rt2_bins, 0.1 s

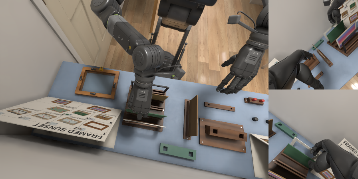R 617 -8 938, 0 0 -100, 98 19 0, 23, tips 15 28 124, 23 66 125, 6 66 125, -10 40 66, -22 39 60. L 399 247 992, 0 0 -100, -100 0 0, 96, tips 15 12 123, 21 -106 124, 4 -106 125, -13 -107 122, -28 -104 102. Base. Camera 735 -5 1446, -33 -12 -94, -35 94 1

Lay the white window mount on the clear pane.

0 138 140 127 129 129 127 193 128 128 128 128 128 128 128 128 128 128 128 128 128 128 128 128 128 128 128 128 128 0 128 128 128 128 128 128 128 128 128 128 128 128 128 128 128 128 128 128
